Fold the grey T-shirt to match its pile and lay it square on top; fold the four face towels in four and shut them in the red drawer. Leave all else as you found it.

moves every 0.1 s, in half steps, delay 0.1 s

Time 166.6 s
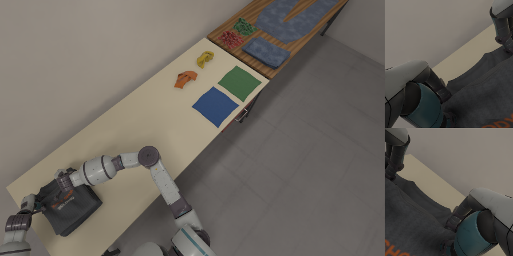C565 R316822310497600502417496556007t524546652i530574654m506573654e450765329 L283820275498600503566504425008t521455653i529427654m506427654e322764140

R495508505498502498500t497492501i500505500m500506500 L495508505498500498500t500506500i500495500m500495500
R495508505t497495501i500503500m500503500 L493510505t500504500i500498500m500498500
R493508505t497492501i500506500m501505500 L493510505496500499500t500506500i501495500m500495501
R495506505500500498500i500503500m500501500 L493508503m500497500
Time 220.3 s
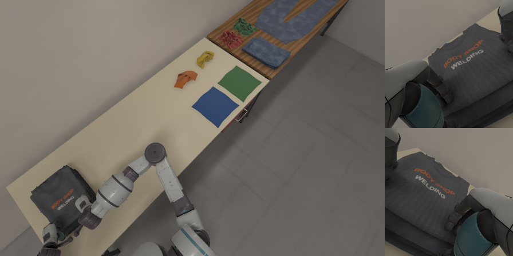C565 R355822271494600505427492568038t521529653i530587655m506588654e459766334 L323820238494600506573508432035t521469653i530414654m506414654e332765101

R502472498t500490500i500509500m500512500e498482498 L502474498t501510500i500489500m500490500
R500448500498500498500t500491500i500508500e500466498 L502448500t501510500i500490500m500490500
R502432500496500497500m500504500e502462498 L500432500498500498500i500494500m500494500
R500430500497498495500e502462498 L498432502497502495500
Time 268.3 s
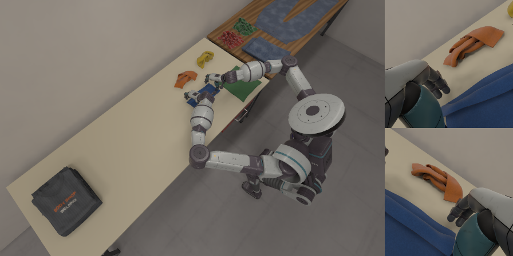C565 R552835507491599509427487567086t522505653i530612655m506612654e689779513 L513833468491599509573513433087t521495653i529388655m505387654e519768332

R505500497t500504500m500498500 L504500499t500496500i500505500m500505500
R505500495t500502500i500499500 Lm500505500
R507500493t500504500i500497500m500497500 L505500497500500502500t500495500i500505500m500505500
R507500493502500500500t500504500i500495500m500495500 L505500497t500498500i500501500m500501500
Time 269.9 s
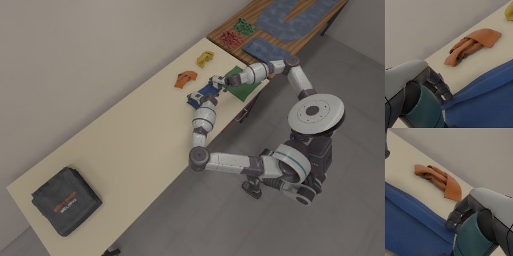C565 R558834502488599511428484567048t521523653i530592655m506592654e694779514 L517832465489599511572516433049t522477653i530408655m506408654e518767328

R505500493t500504500i500495500m500495500 L505500495t500496500i500505500m500505500
R505500493t500504500 L505500495t500496500i500503500m500503500
R505500495t500504500i500496500m500495500 L505502495t500496500i500504500m500504500
R505500495t500504500i500497500m500497500 L505500497t500496500m500503500
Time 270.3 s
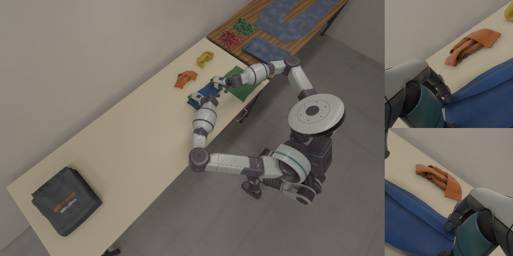C565 R559834500488599511428484567038t522528653i530586655m506586654e695779514 L518832464488599511572517433040t522473653i530413655m506413654e518768327

R505500495500500502500t500504500i500495500m500496500 L505500497t500496500i500504500m500505500
Rt500504500m500497500 L503500496t500496500i500503500m500503500
R502502498500500500500t500504500i500496500m500495500 Lt500496500i500505500m500504500
R502502498498500498500t500504500i500497500m500497500 L500502498498500498500t500496500
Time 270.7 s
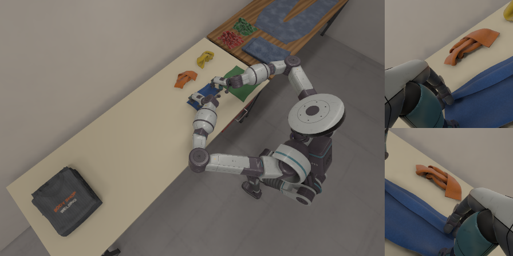C565 R560834500487599511428483567029t522532653i530581655m506582654e696780514 L519832463488599511572517433030t522468653i530417655m506417654e518768327

R500508498497500495500t500504500m500497500 L500508498497500495500t500496500i500503500m500503500
R500516500493500493500t500501500m500499500 L500518500493500493500t500497499i500502499e501494508
R498520500493500493500t500504499i500496499m500498499 L500518502493500493500t499500500i500501500
Rt499501500i500499500m500499500 L500510502495500495500t499500500i500501500
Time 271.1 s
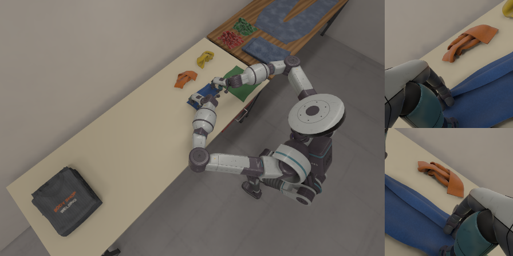C565 R560837499491599508427488568022t522536653i530579655m506579654e695780514 L519835463491599508573512432022t522464653i530421654m506421654e518768327

Rt500501500i500499500 Lt500495499i500503499m500501499
Rt500505499i500498499m500499500 Lt500499500i500499500m500500501
Rt501510498i500494498m500497499 Li500499500m500500501
Li500498501
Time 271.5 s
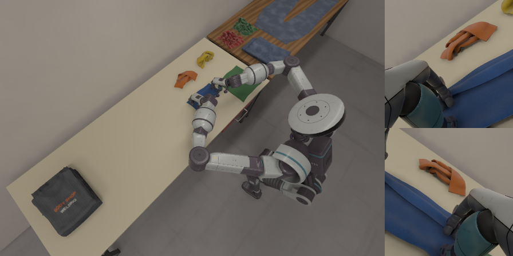C565 R560837499492599507427489568016t522540652i530576654m506577654e695780514 L519835463493600507573510432020t522462653i530422654m506421655e518767328

Rt500504499 Lm500500499
Rt499499500i500500501 L500502502
Rt499497501i500501501
Rt499496501i500502501m500500501
hold
Rt500497501
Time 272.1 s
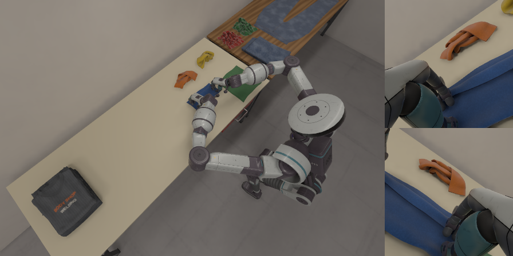C565 R560837499492599507427489568011t521543652i530573654m506575654e695780514 L519836463493600507573510432022t521463653i530421655m506421654e518767329

hold
L498502500
R500506500 L498506500t500500501
R500510500t500499500 L500510500
R500510500i500501501
L500506500t500501500
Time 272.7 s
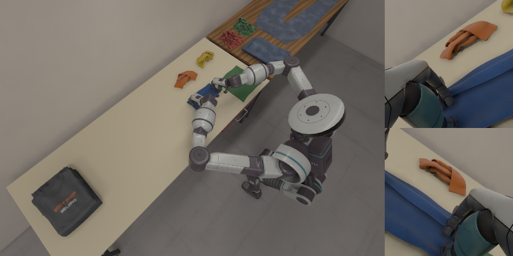C565 R560838499492599507427489568012t522541653i530574654m506575654e695781514 L519836463493600507573510432022t521463654i530421655m506421654e518768329

hold
hold
R497504504498500498500 L498506502t500503500i500499500m500499500
Rt500498501i500501500 L495506503
R495504505498500498500t500495501i500505500m500504500 L495506503498500498500t500506500i500496500m500496500
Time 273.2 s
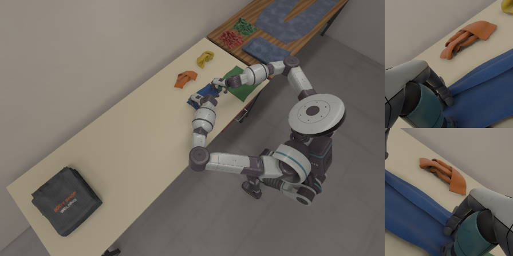C565 R560838499492599507427490568012t522541652i530574655m506575654e694781514 L519836463493600507573510432022t521463653i530421655m506421654e518768329

R495504505498500498500t500497501i500503500m500503500 L495504503t501504500i500498500m500498500
R495504507t500494500i500506500m500507500 L495504503t501507500i500496500m500496500
R495504505498500498500t500497500i500502500m500503500 L495504503498500500500i500498500m500498501
R495504505t500493500i500506500m500507501 L495504503t501508501i500495500m500496501
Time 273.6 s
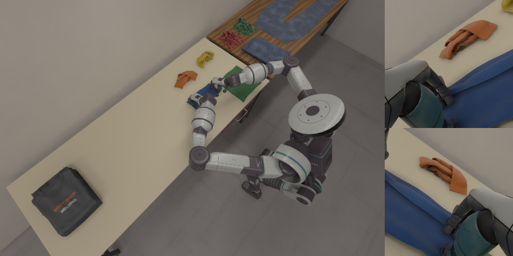C565 R559838500494600506427492568019t521538653i530578654m506578654e693780514 L518837464494600506573509432028t521467653i530418655m506418654e519768329

R495504505t500495501i500503500m500504501 L495504503i500498500
R495504505t500492501i500506501m500508501 L495504503500500498500t500509501i500496500m500495500
R495504505498500498500i500502500m500505500e494494499 L497506504t500507501i500498500
R495504505t500491500i500505500m500508500e494494499 L497506504t500509500i500496500m500494500
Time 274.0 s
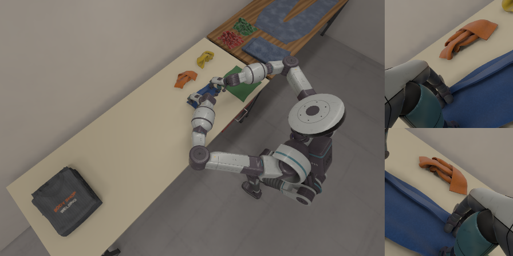C565 R558838501495600505427493568030t521533653i530583655m506584655e692780514 L517836464495600505573507432037t522472653i530414655m506414655e519768330

R495504505t500493500i500502500m500503500e496498499 L497506504498500500500t500506500i500498500m500498500
R497506504t500492500i500504500m500505500e496502499 L495506503t500508500i500496500m500497500
R497504504t500492500i500503500e496500499
R495504503t500489500i500507500m500507500 L495504503t500508500i500496500m500496500
